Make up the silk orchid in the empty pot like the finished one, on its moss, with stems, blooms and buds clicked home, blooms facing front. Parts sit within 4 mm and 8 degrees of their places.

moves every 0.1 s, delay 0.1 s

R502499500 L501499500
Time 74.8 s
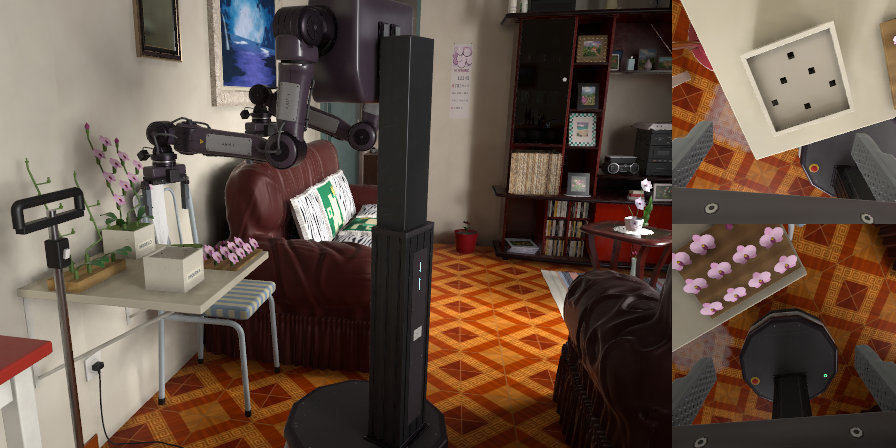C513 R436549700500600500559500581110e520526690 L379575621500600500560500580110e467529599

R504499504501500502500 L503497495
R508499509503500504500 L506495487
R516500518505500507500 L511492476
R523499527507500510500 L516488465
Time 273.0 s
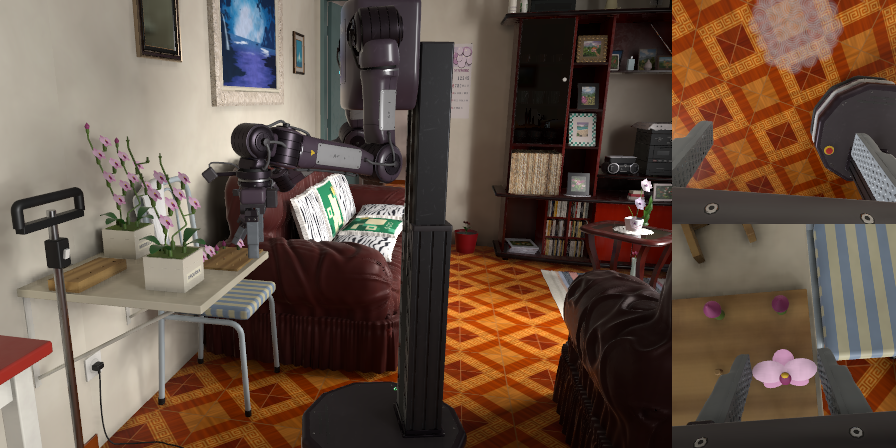C513 R409623715451587510520500598051e513528712 L458572514500600500493500600110e525534573

hold
hold
R501499500500500500494
hold
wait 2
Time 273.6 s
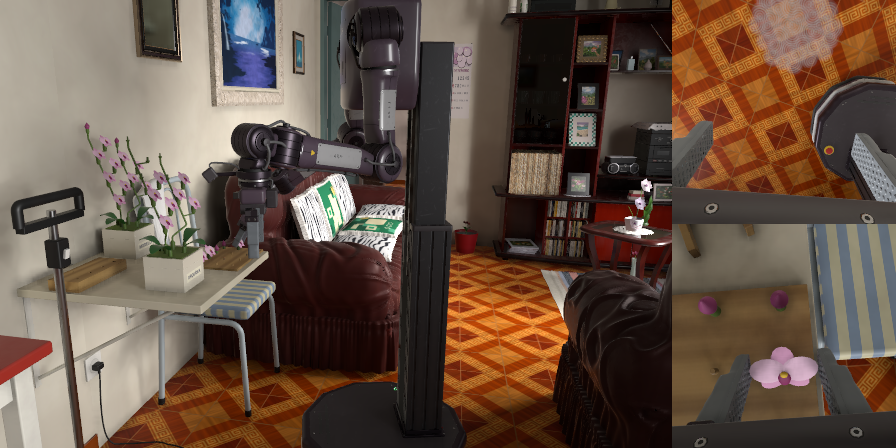C513 R409624715451587510520500598051e512528712 L458572514500600500493500600110e525534573

hold
R501499500500500500494
hold
R501499500500500500494
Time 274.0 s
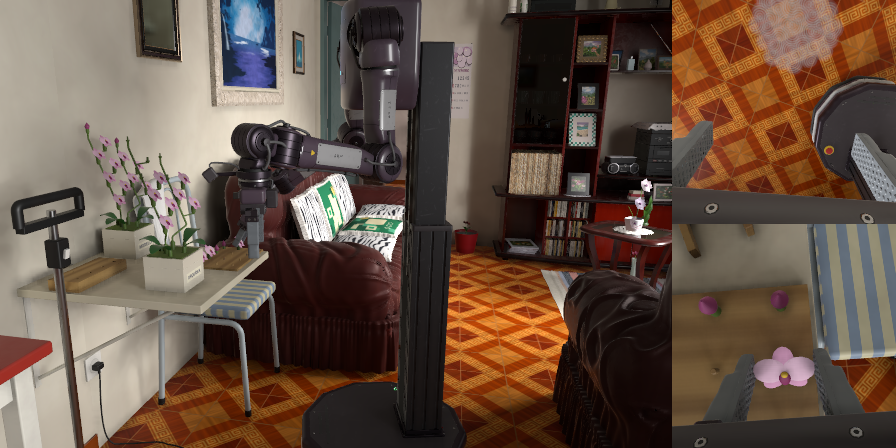C513 R409624715451587510520500598043e512528712 L458572514500600500493500600110e525534573

hold
R501500500500500500494
hold
hold
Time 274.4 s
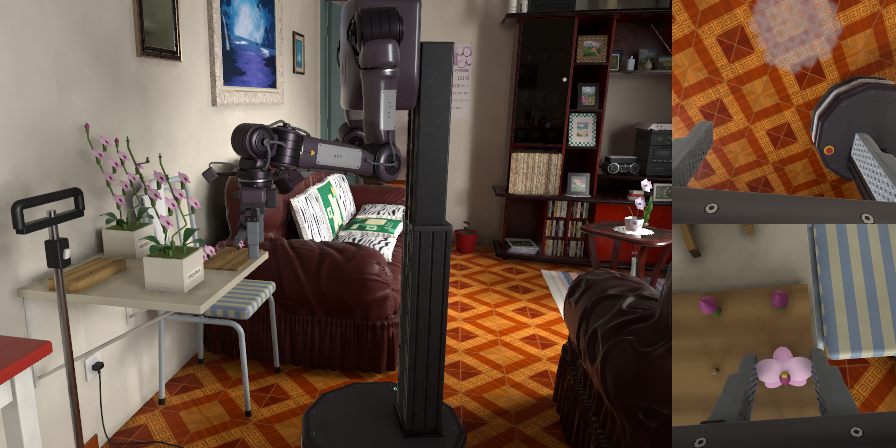C513 R409624715452587510520500598041e512528712 L458572514500600500493500600110e525534573

R501500500500500500494
hold
R501500500500500500494
hold
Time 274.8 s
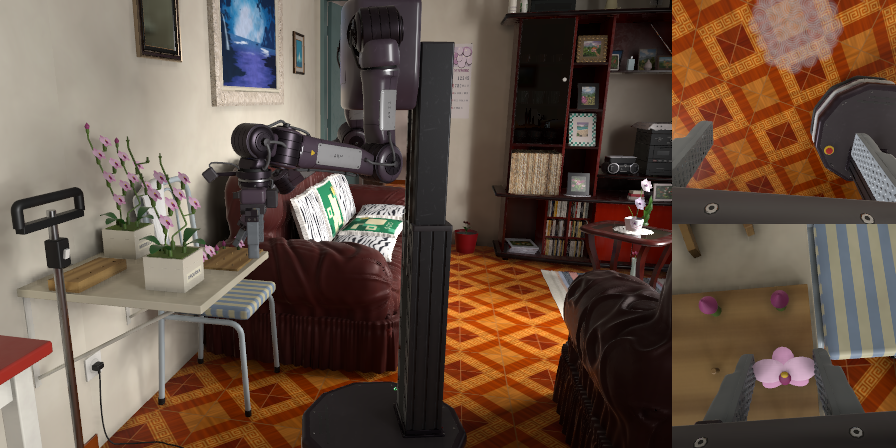C513 R409624715452587510520500598045e512528712 L458572514500600500493500600110e525534573

R501500500500500500504
hold
R501500500500500500504
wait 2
R500492500
R500482498
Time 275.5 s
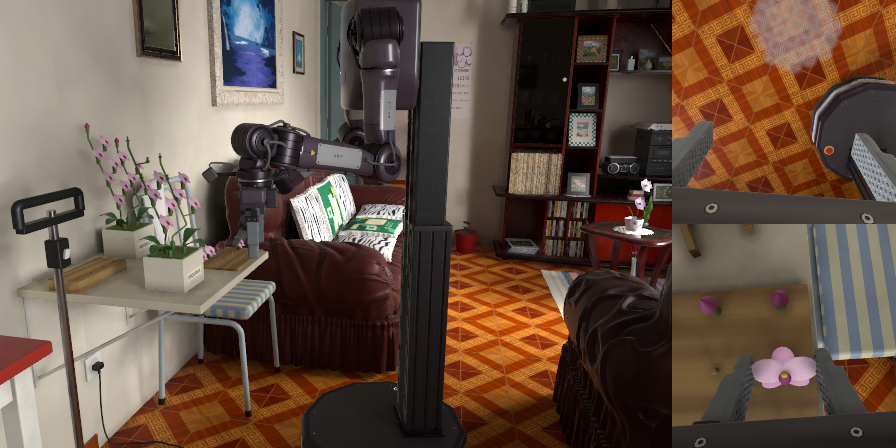C513 R409623715452587510520500598047e513528712 L458572514500600500493500600110e525534573

R499471491
R501464481
R499459473e511499503
R498458467e506500500
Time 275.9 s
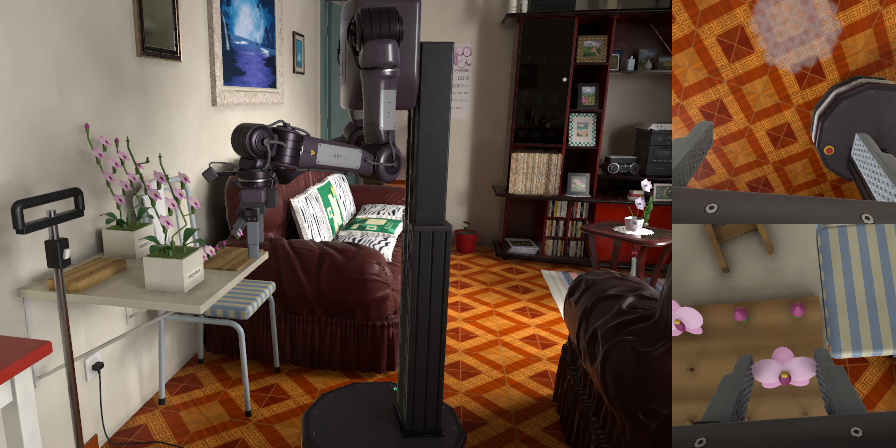C513 R409608707451587510520500598047e519528714 L458572514500600500493500600110e525534573

R496460464e502501496
R495461462e497502495
R494461463
R493461463
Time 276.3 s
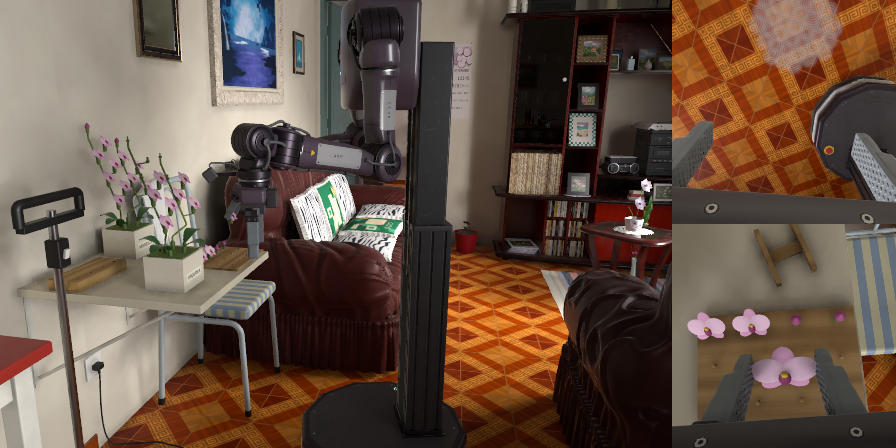C513 R406591691452587510520500598047e518528713 L458572514500600500493500600110e525534573

R492462463
R491462463
R490462463
R489463463
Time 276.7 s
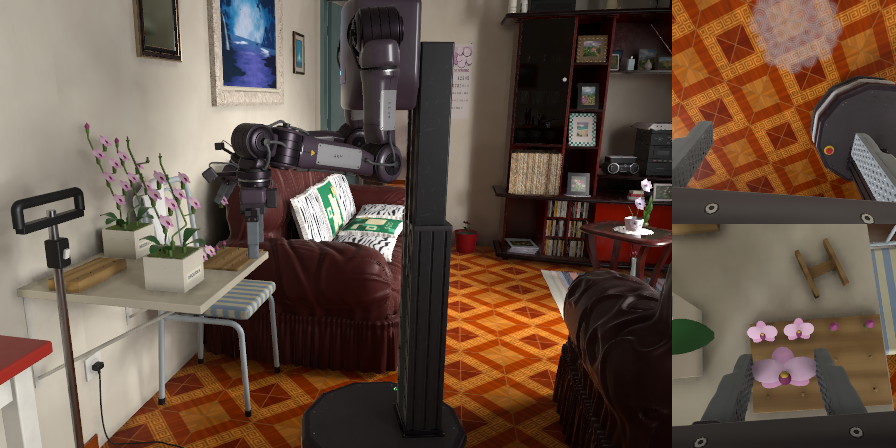C513 R402574674451587510520500598047e510529710 L458572514500600500493500600110e525534573

R487463463
R485462464
R484463465
R482464465
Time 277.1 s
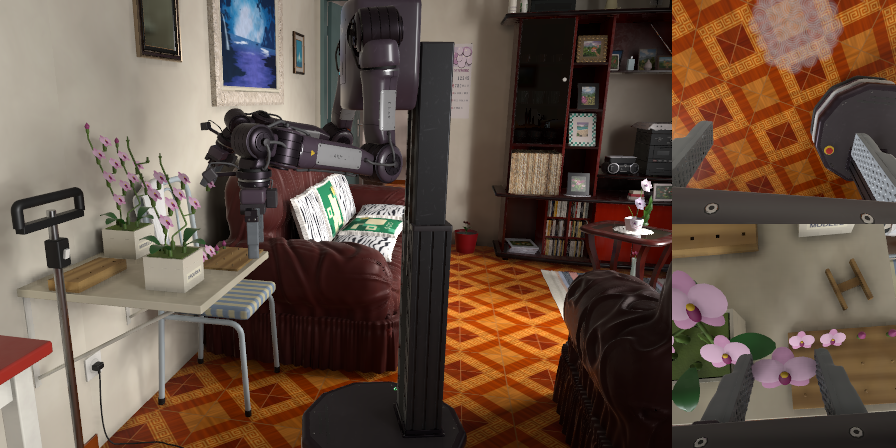C513 R395558658452587510520499598047e494528704 L458572514500600500493500600110e525534573

R480464466
R477465467
R474468469500499500500
R471472471
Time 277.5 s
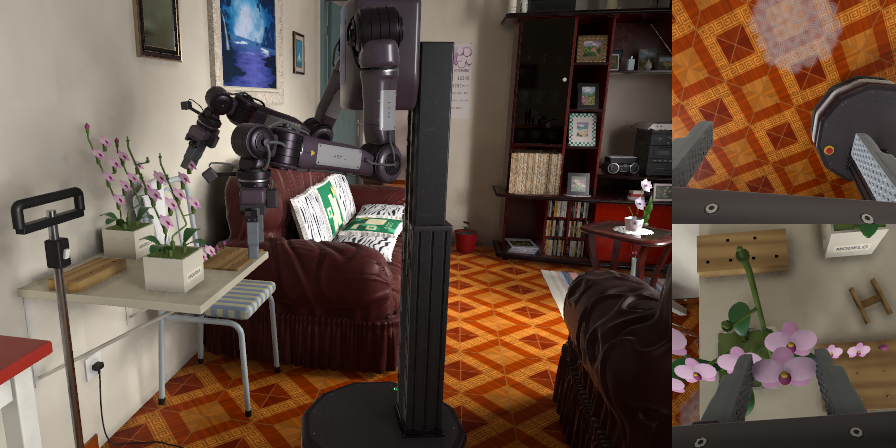C513 R385543643452587510519499598047e478524692 L458572514500600500493500600110e525534573

R473484477
R478498485
R488510494
R497514500500500501500
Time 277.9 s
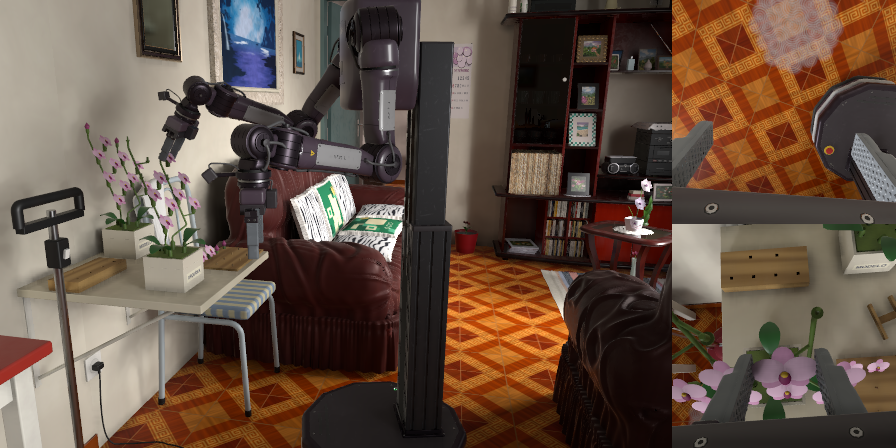C513 R375541635452587510519499598047e470519684 L458572514500600500493500600110e525534573

R501510503
hold
hold
hold
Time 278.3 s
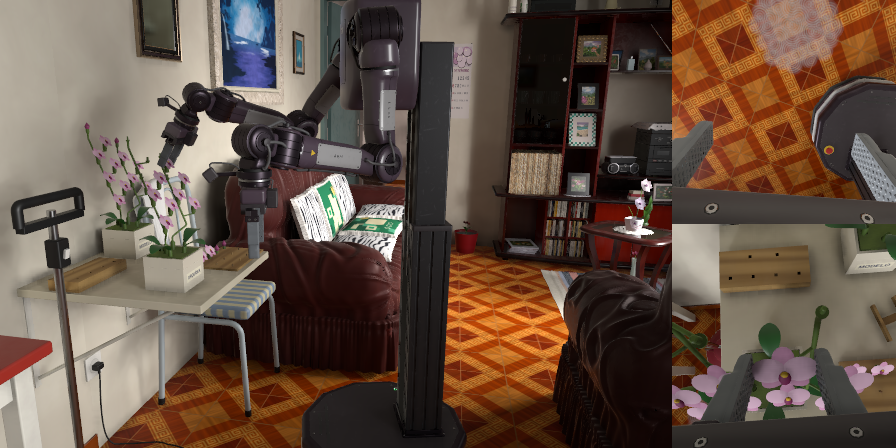C513 R375544636451587511519499598047e470519685 L458572514500600500493500600110e525534573

R501500500
R502501501
R502503501
R501504501
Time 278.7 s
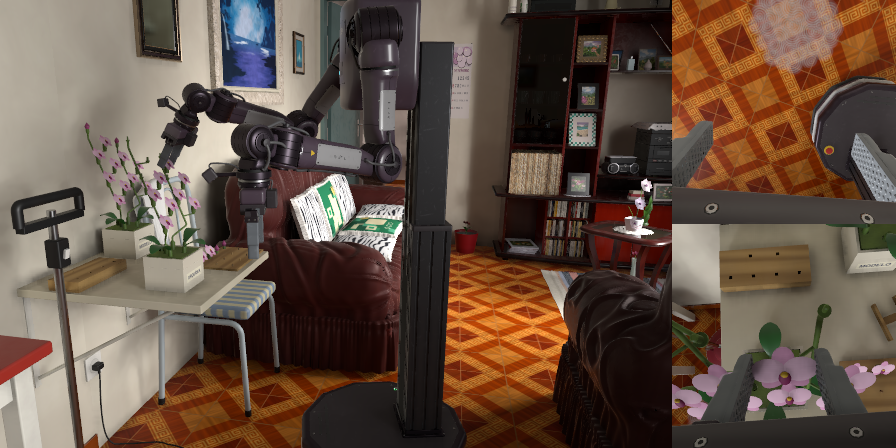C513 R375544635451587511519499598047e470519685 L458572514500600500493500600110e525534573

R501505501
R501505501
hold
hold
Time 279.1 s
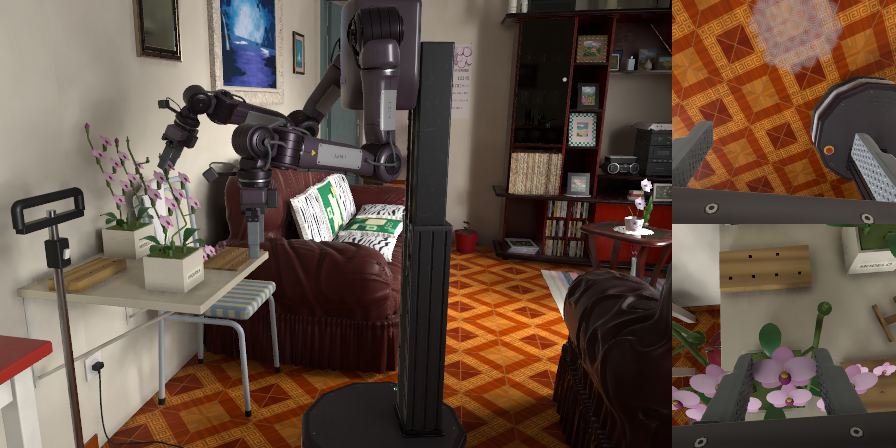C513 R375545635451586511519499598047e470519685 L459572514500600500493500600110e525534573

R501505501
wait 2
R501502502
R501500502
hold
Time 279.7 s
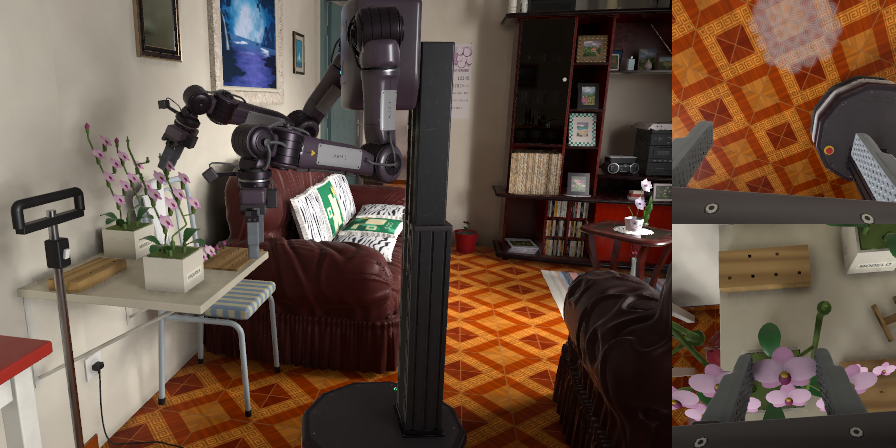C513 R375546636451587511519499598047e470519685 L458572514500600500493500600110e525534573

hold
R501500501
R501503501
R501503501
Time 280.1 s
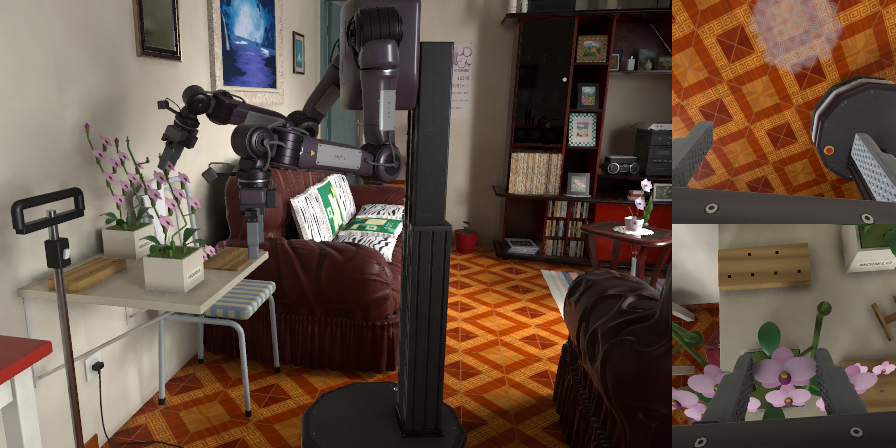C513 R375546636451587511519499598047e471519685 L458572514500600500493500600110e525534573

hold
hold
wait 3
R502500502
hold
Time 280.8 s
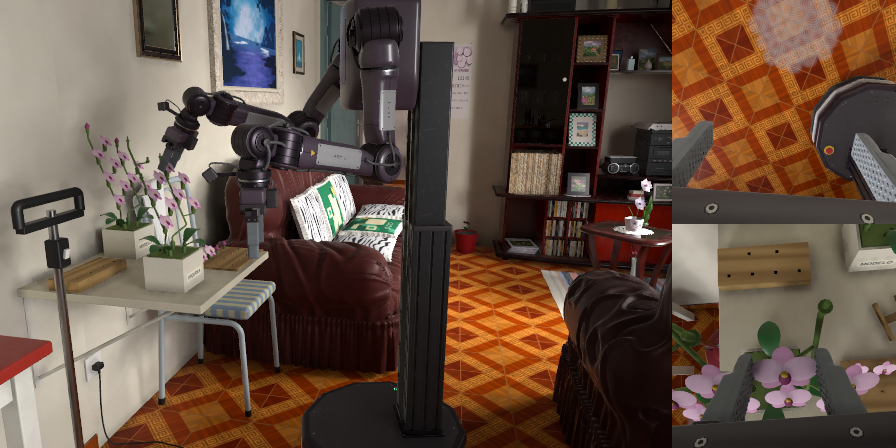C513 R375547636451587511519499598047e471520685 L458572514500600500493500600110e525534573

hold
hold
R501502501
R501505501
R501507501500500499500
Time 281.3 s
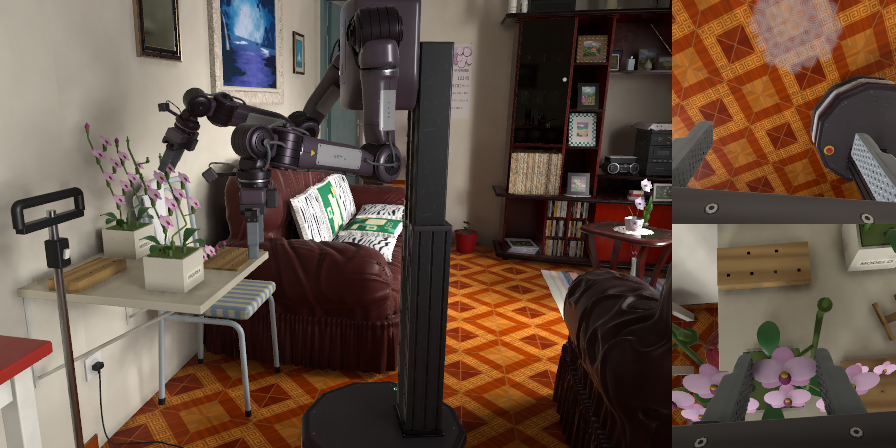C513 R375547636451587511519499598047e471520686 L458572514500600500493500600110e525534573

R500511502
R500514502500500498500
R500517502
hold
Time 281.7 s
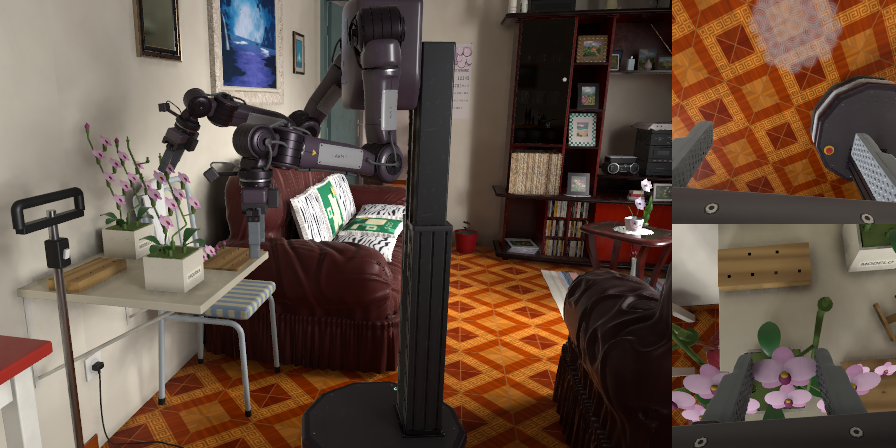C513 R375547636451586510519499598047e471519685 L459571514500600500493500600110e525534573

R500515502
R501507502500500498500
R502499502500500500500
R502497502
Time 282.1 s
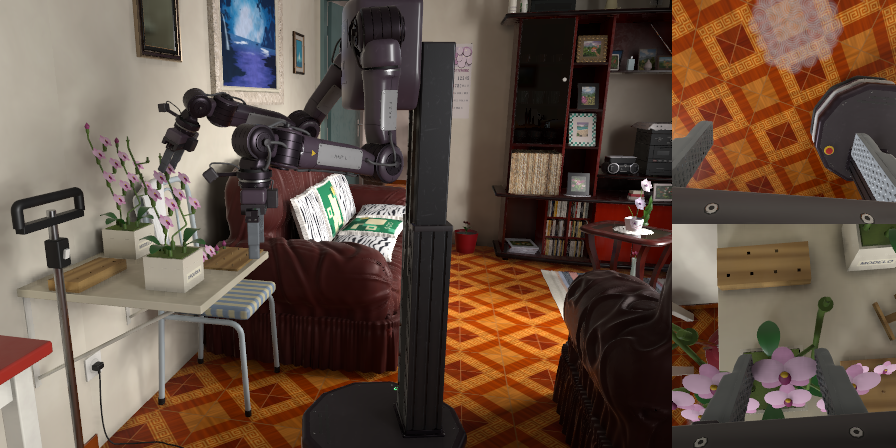C513 R375547636451587511519499598047e471520685 L458572514500600500493500600110e525534573

hold
hold
hold
hold
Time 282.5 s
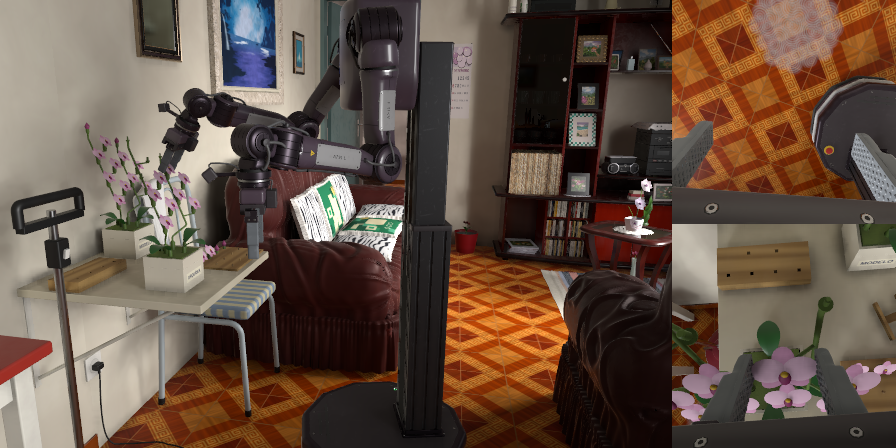C513 R375547636451587511519499598047e471520686 L458572514500600500493500600110e525534573

hold
R502499501
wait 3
R502499502500500500510
R502499502500500500504
hold
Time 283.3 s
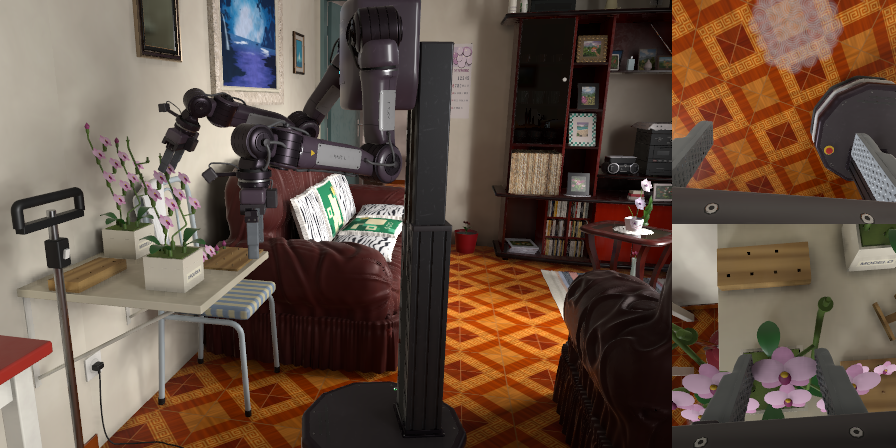C513 R375547636451587511519499598047e471520686 L458572514500600500493500600110e525534574

hold
hold
hold
hold
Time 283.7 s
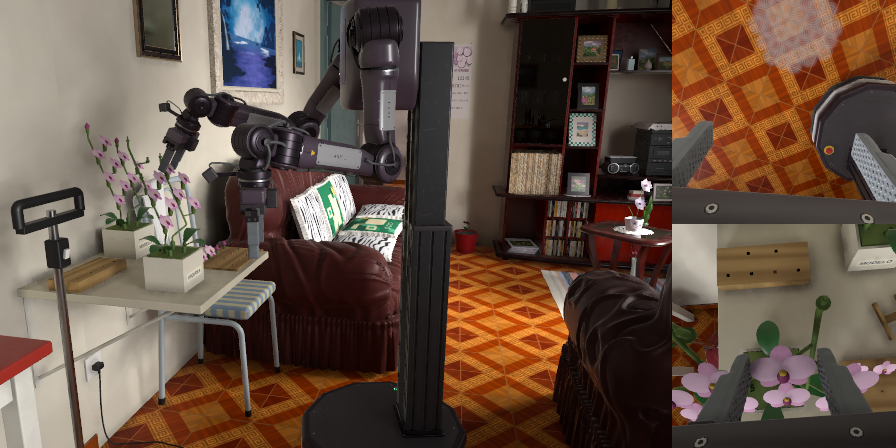C513 R375547636451587511519499598051e471520686 L458572514500600500493500600110e525534573

R505491500
R510482499
R514480500
R518484501
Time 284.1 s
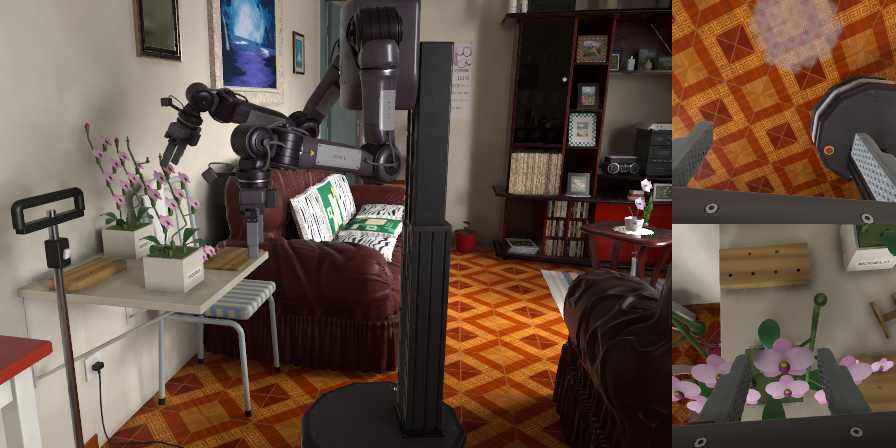C513 R379541635451587511519499598051e471520687 L458572514500600500493500600110e525534573

R524500504
R529517508500500501500
R531531512500500502500
R529539515500500503500
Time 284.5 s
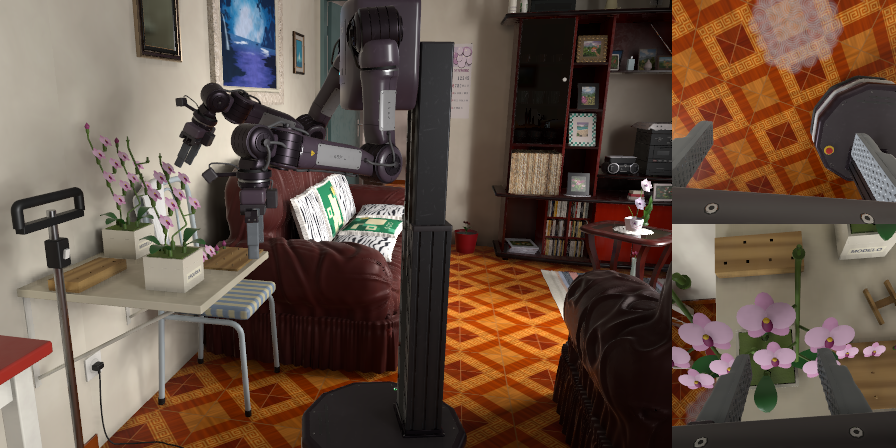C513 R390547638450586511519499598051e479524695 L458572514500600500493500600110e525534573

R525543517500500503500
R522544518501500503500
R519544519501500503500
R517545521500500503500
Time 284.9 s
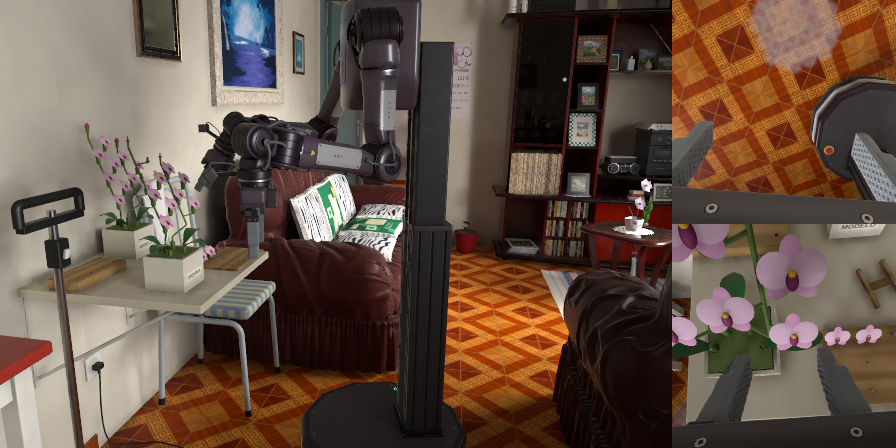C513 R400567646446583512519499598051e487524709 L458572514500600500493500600110e525534573

R514545522500500504500
R511545523500500504500
R506545525500501503500
R502545526501500503500e506499506
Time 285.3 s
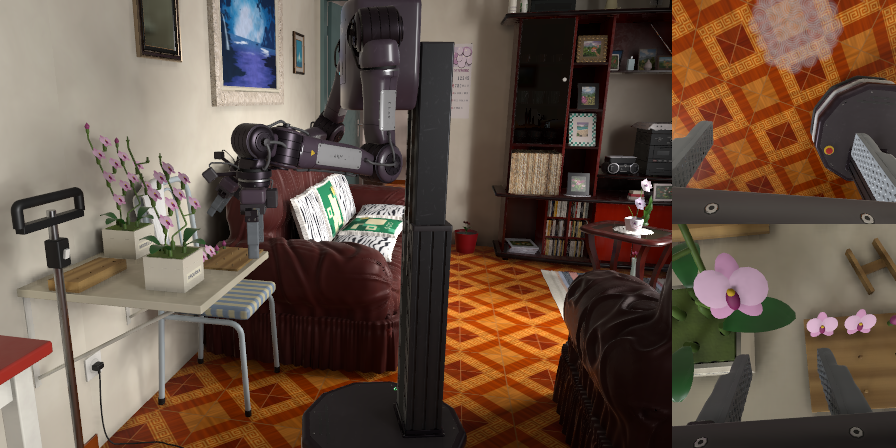C513 R404587656441580512520500598051e493523716 L458572514500600500493500600110e525534573

R496543528501500503500e503500503
R490542528500500503500e501502497
R484539523e496504490
R480533519500500502500
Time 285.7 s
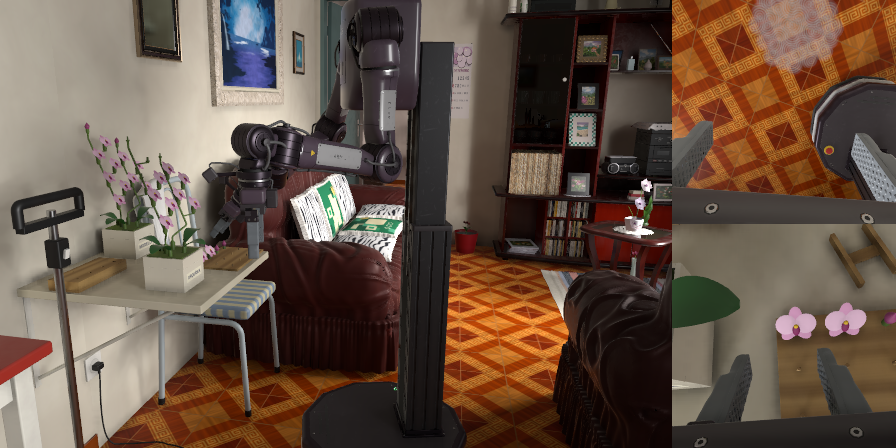C513 R400607667438578513520500598051e493524715 L458572514500600500493500600110e525534573

R482524512
R487515505
R495507501
R500501500
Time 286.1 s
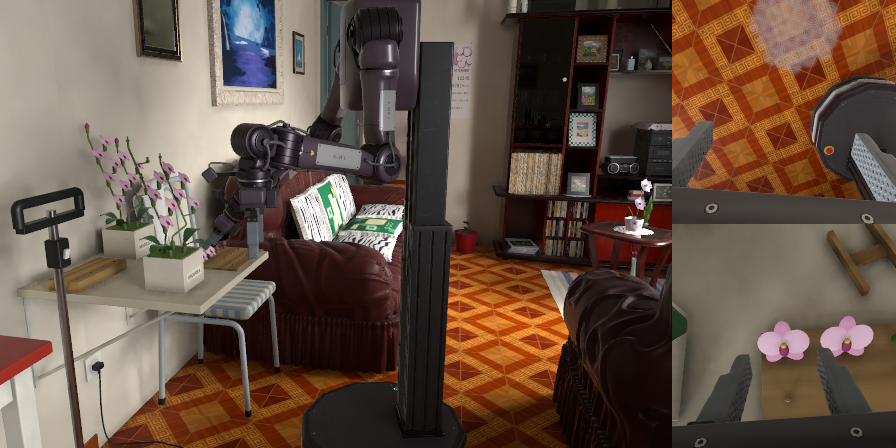C513 R393615670437577513520500598051e489525710 L458572514500600500493500600110e525534573

R501499501
hold
R499499501
R493501502
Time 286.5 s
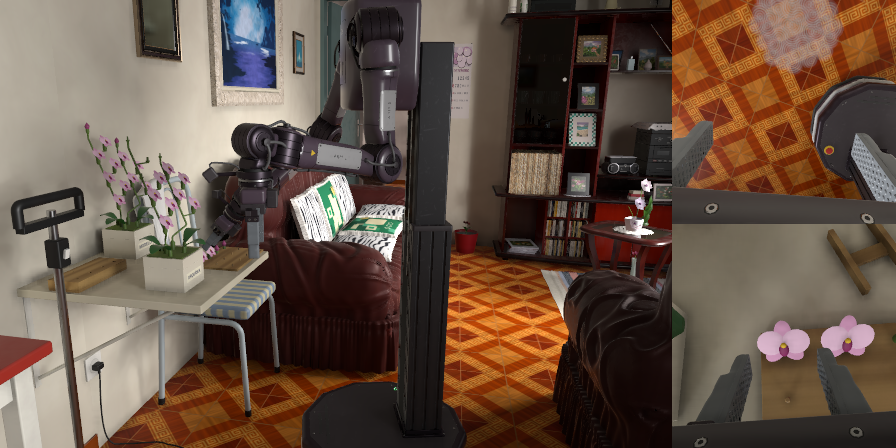C513 R393615671437577513520500598051e489525710 L458572514500600500493500600110e525534573

R487503503
R484507503
R485510503
R490512503
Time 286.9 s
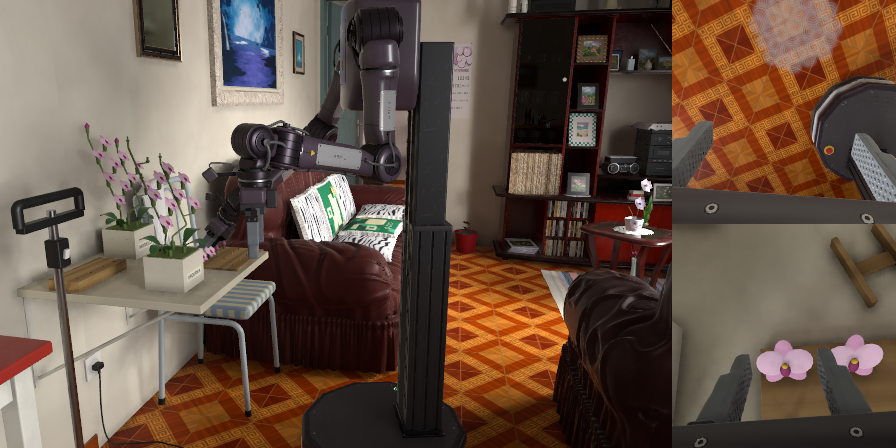C513 R387618672437577513520500598051e485525704 L458572514500600500493500600110e525534573

R497513501
R501512500
R501509500
R501505501
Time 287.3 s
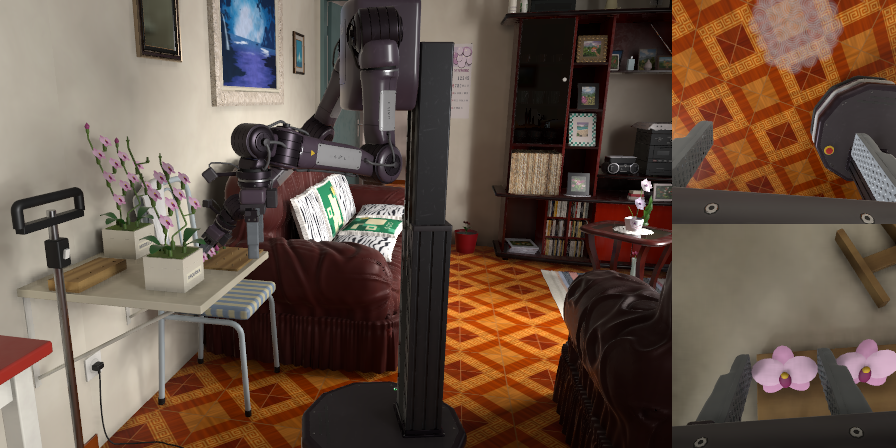C513 R385624672437577513520500598051e482525699 L458572514500600500493500600110e525534573

hold
hold
R501499501500500500494
R501499501
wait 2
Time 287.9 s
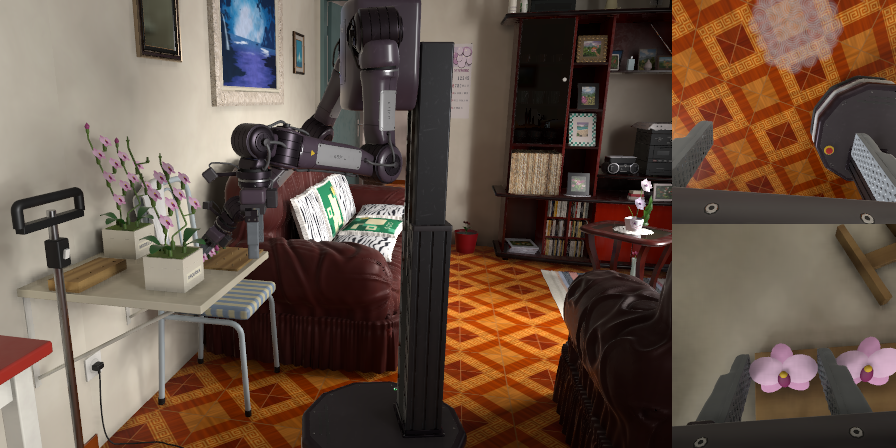C513 R385624672437577513520500598048e482525699 L458572514500600500493500600110e525534573

R501499500500500501494
hold
R501499500500500500494
hold
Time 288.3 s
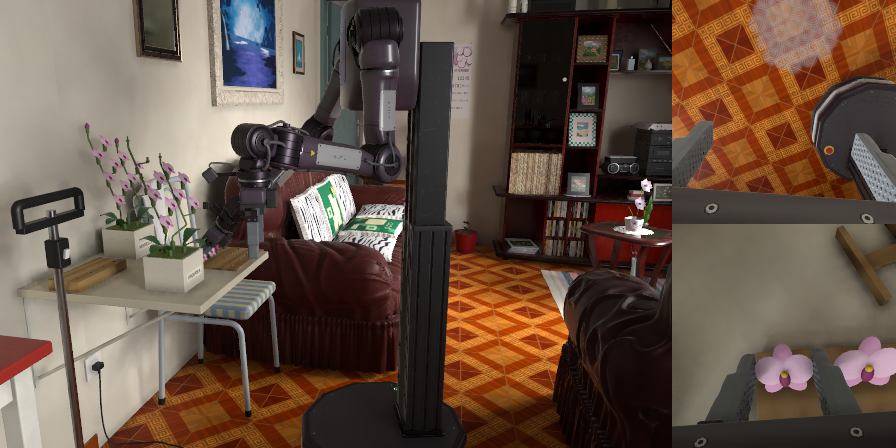C513 R385624672437576513520500598041e482525699 L458572514500600500493500600110e525534573

R501499500500500500494
hold
R501499501500500500494
hold
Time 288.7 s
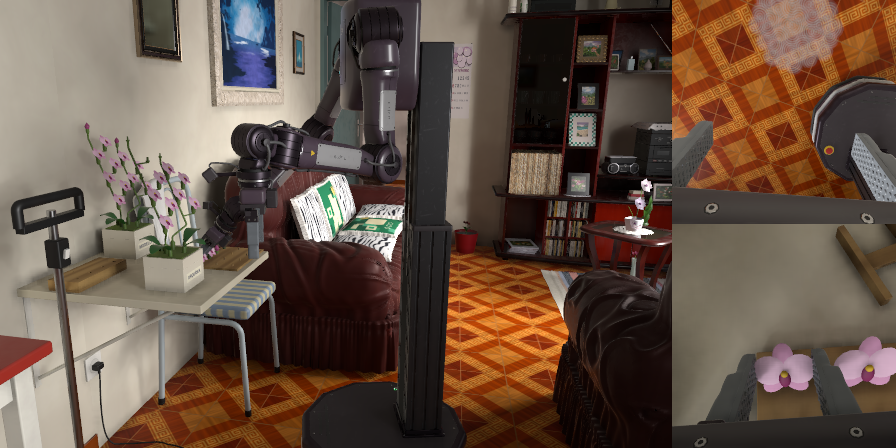C513 R385624672437577513520500598043e482525699 L458572514500600500493500600110e525534573

R501499501500500500494
hold
R501499501500500500504
hold
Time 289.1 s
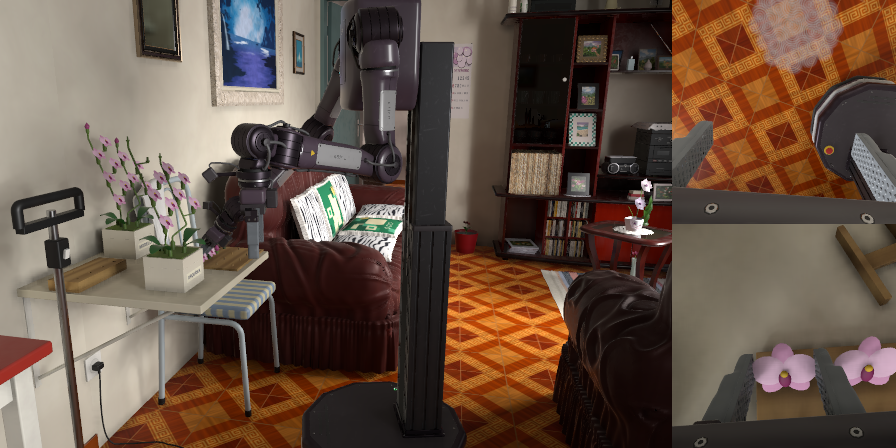C513 R386624672437577513520500598046e482525699 L458572514500600500493500600110e525534573

R501499500500501500504
hold
hold
R500499501500499501504
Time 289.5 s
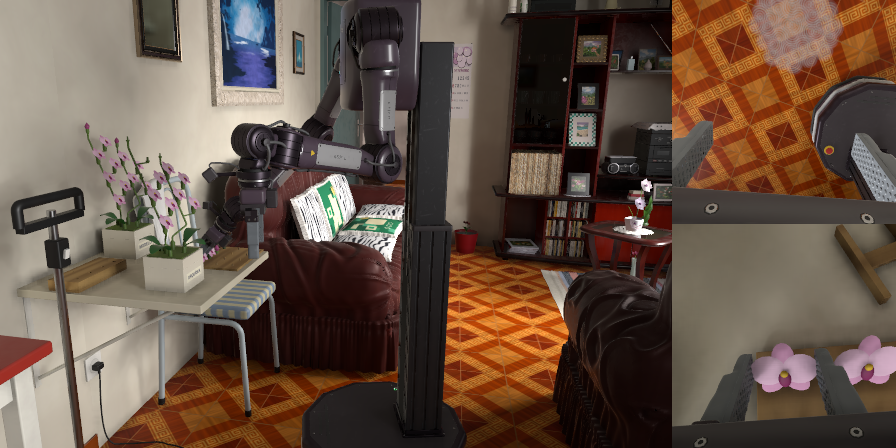C513 R386624672437577514521500598047e482525698 L458572514500600500493500600110e525534573

hold
R501499501500500500500
hold
R501498500
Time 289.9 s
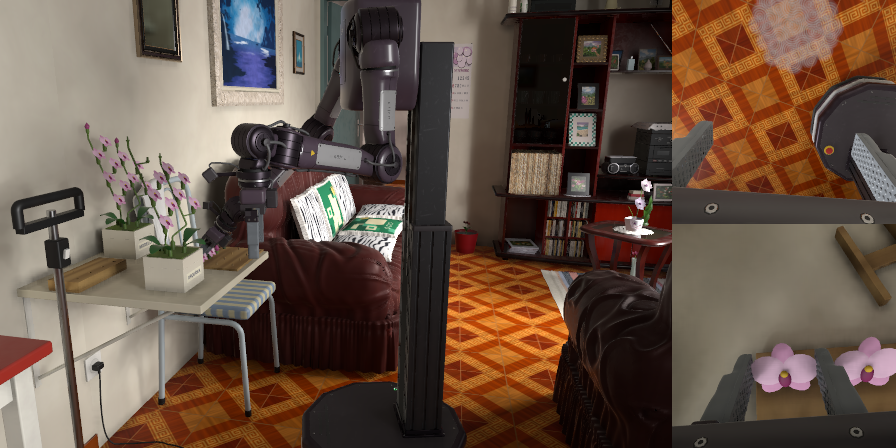C513 R385624672437576513520500598047e482525698 L458572514500600500493500600110e525534573

R501492500
R503484499
R512477492e509498520
R523473485
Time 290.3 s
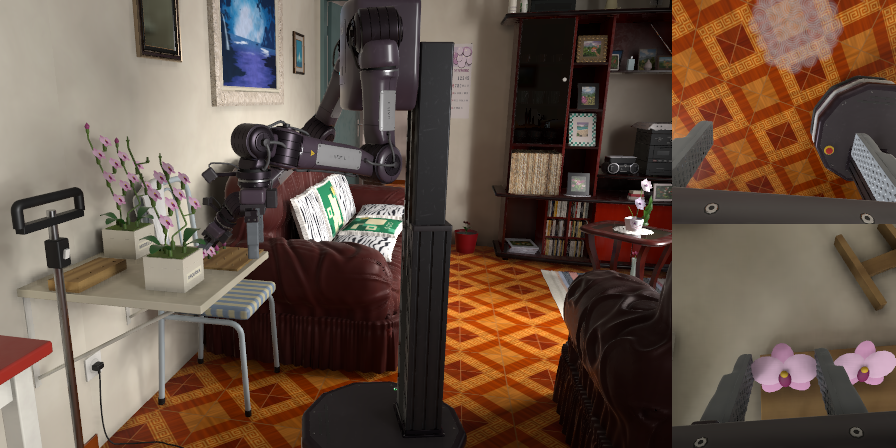C513 R387618671437577513520500598047e485525704 L458572514500600500493500600110e525534573

R529471476
R531471469
R528469464
R522467463500500500500
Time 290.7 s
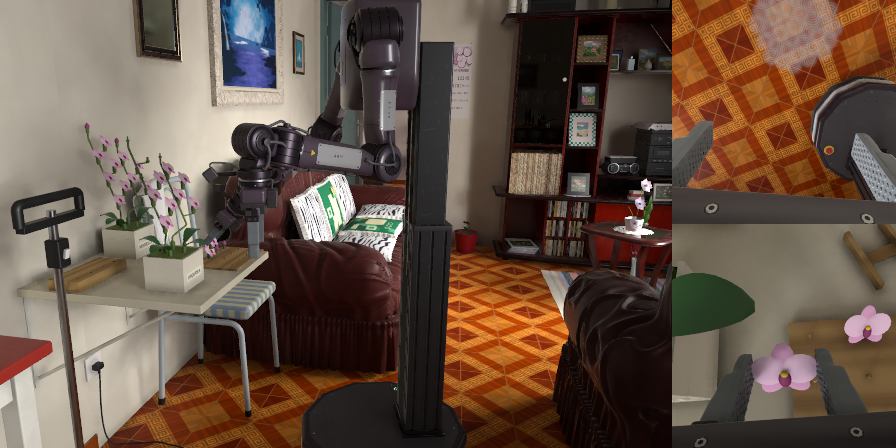C513 R400605658437576513520500598047e491525710 L459572514500600500493500600110e525534573

R514464463e491498495
R508461463e484497492
R501459465e481496488
R495458466499500500500
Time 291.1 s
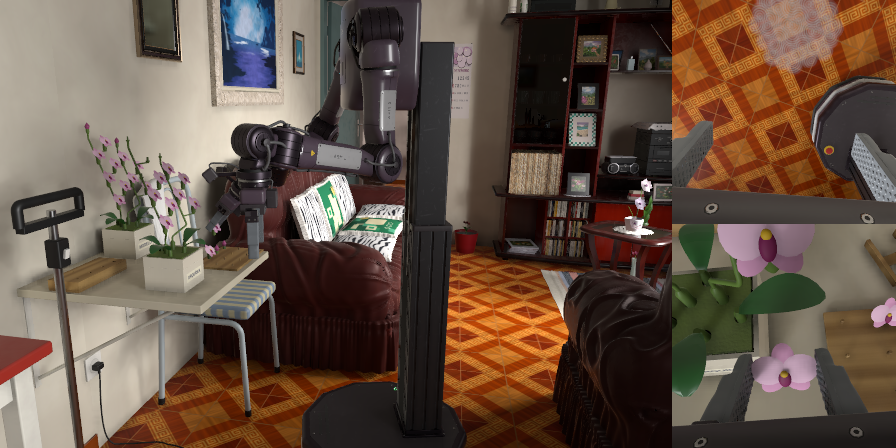C513 R404588641437577513520500598047e485524707 L458572514500600500493500600110e525534573

R490457468
R487457470
R482456472
R479457474500499500500
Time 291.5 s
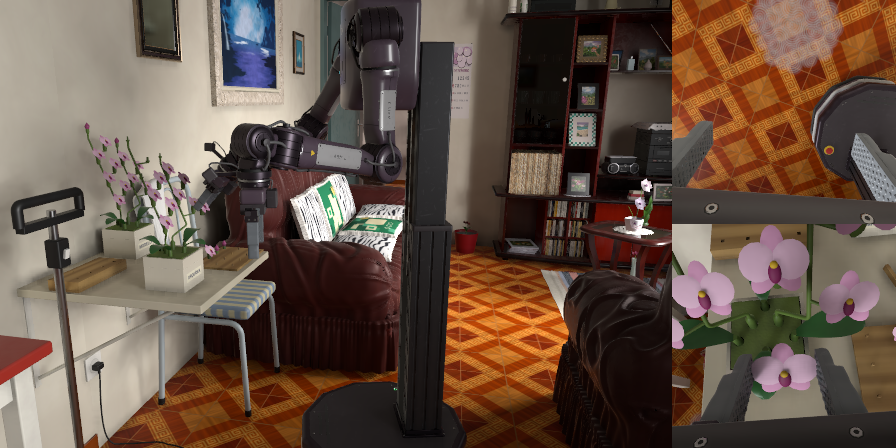C513 R397569628437577512520501598047e475521698 L458572514500600500493500600110e525534573

R476458476
R474459478
R472459479499500501500
R470460480
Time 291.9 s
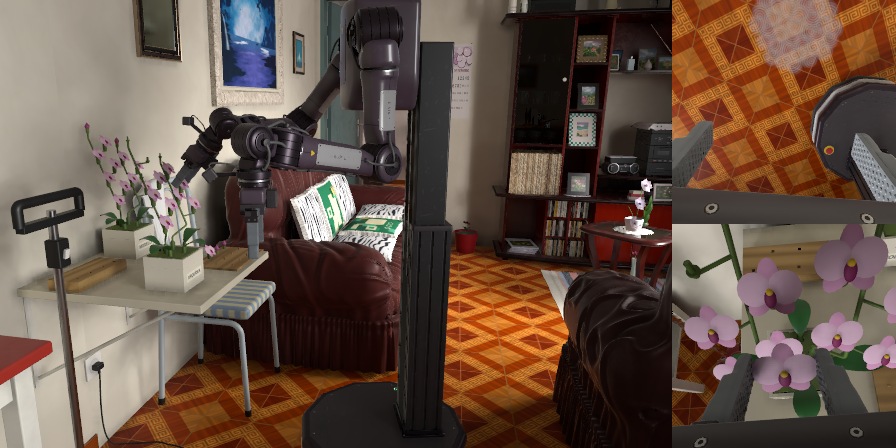C513 R385551617437577511519501598047e467517686 L458572514500600500493500600110e525534573

R468462481
R467465482
R469474485
R474485489
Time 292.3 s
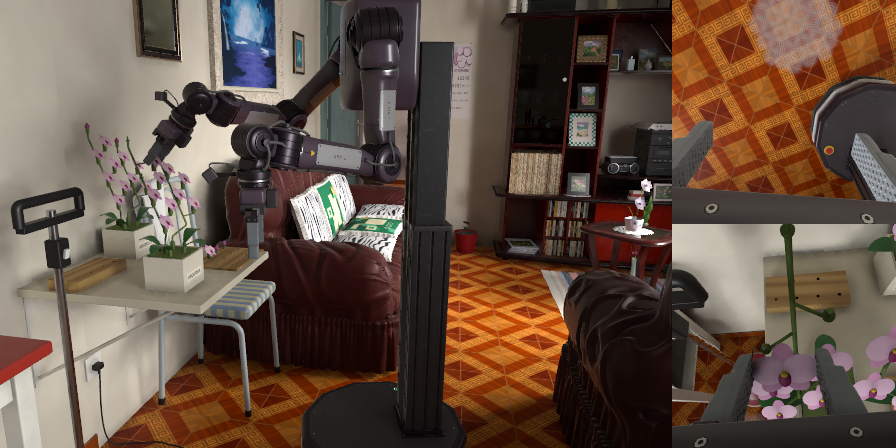C513 R371536608437577512519501598047e461509672 L458572514500600500493500600110e525534573

R485499495
R496509500
R501509502
hold
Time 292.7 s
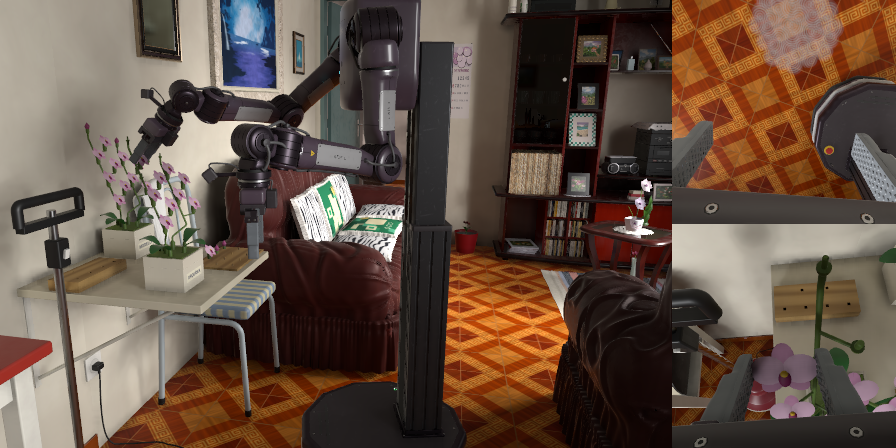C513 R366538607437576511519501598047e460508668 L458572514500600500493500600110e525534574

hold
hold
R501500501500499500500
R501502501
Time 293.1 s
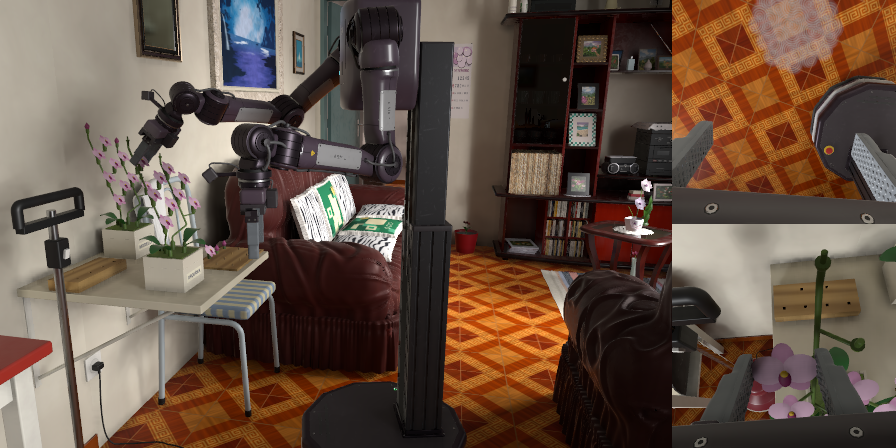C513 R366539607436576511519501598047e460508668 L458572514500600500493500600110e525534573

R501503501
R501504501
R501504501
R502505502
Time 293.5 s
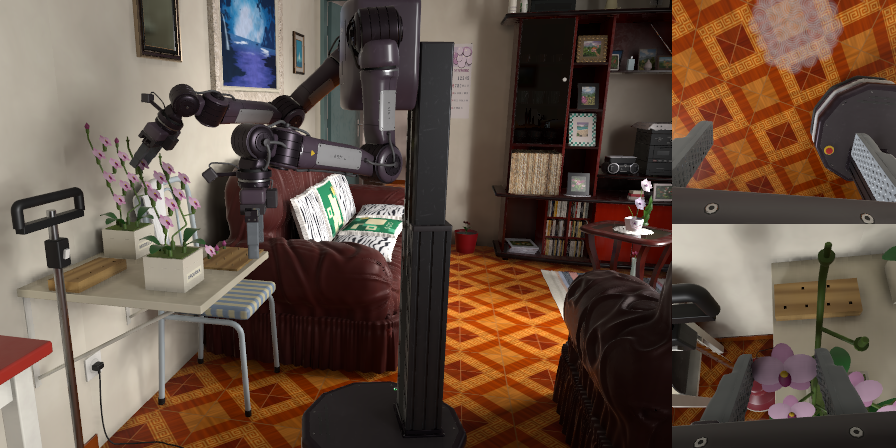C513 R366540607436576511518501598047e460508668 L458572514500600500493500600110e525534573

hold
hold
hold
R501499501
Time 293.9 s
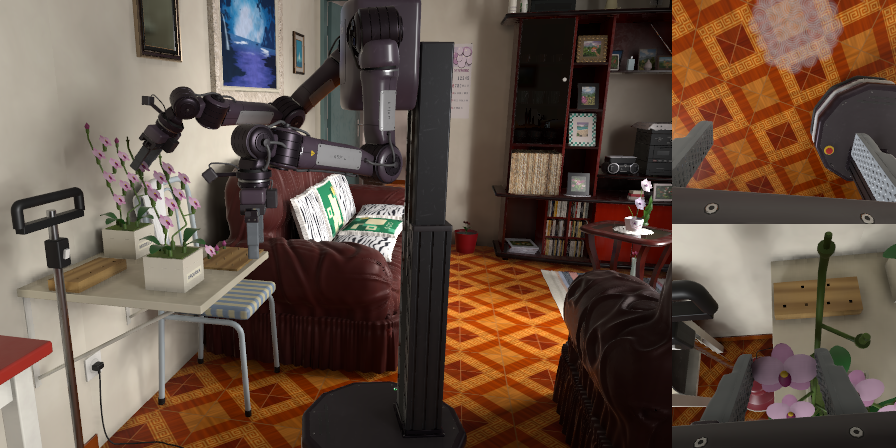C513 R366542607437577511518501598047e461508668 L458572514500600500493500600110e525534573

hold
R501499501500500500500
R501502501
R501505501
R500507501500500499500
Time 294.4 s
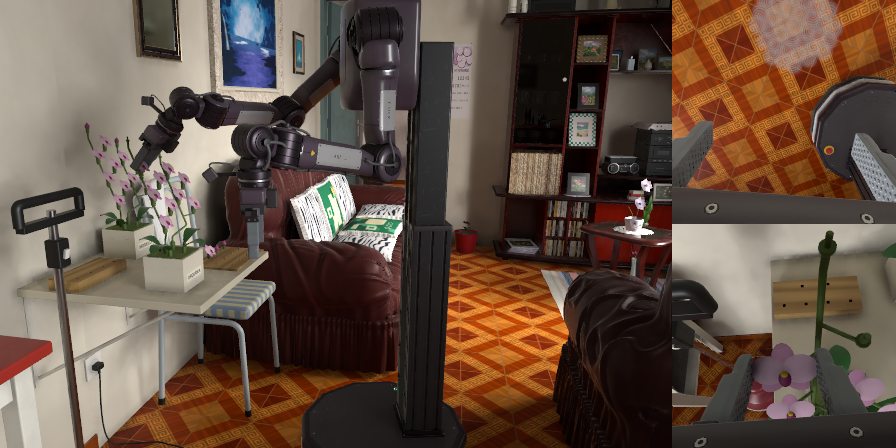C513 R366542607437577511518501598047e461508668 L458572514500600500493500600110e525534573

R500510502
R499513502499500498500
R499515502
R499515503
